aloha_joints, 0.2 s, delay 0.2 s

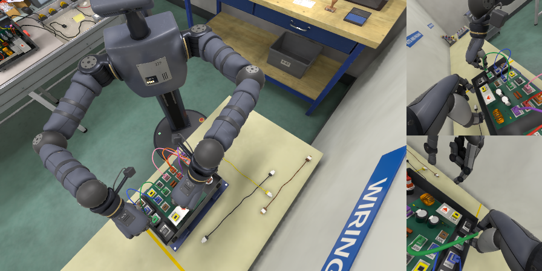R joints 85 38 -73 80 78 -66 9, 668 -168 175, 1 1 -100, 85 52 1, 0, tips 16 37 125, 17 51 126, 7 45 63, -10 43 56, -22 42 51. L joints 99 17 -84 64 103 -65 -11, 642 -11 241, -3 -2 -100, -52 85 0, 32, tips 15 -14 125, 15 -79 125, 6 -43 74, -10 -40 66, -21 -39 59. Torso joints 650. Base. Camera 762 62 862, -44 6 -90, 30 95 -8
[1.726, 0.298, -1.472, 1.121, 1.795, -1.130, -0.193, 0.34, 0.015, -0.014, 0.125, 0.015, -0.079, 0.125, 0.006, -0.043, 0.074, -0.010, -0.040, 0.066, -0.021, -0.039, 0.059, 1.479, 0.672, -1.274, 1.389, 1.360, -1.144, 0.155, 0.00, 0.016, 0.037, 0.125, 0.017, 0.051, 0.126, 0.007, 0.045, 0.063, -0.010, 0.043, 0.056, -0.022, 0.042, 0.051, 0.650, 0.000, 0.000, 0.000]

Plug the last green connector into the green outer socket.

[1.732, 0.306, -1.484, 1.149, 1.773, -1.122, -0.191, 0.34, 0.015, -0.014, 0.125, 0.015, -0.079, 0.125, 0.007, -0.043, 0.074, -0.010, -0.040, 0.066, -0.021, -0.039, 0.059, 1.473, 0.672, -1.315, 1.385, 1.359, -1.113, 0.162, 0.00, 0.017, 0.052, 0.120, 0.019, 0.039, 0.120, 0.007, 0.045, 0.063, -0.011, 0.042, 0.056, -0.022, 0.042, 0.051, 0.650, 0.000, 0.000, 0.000]
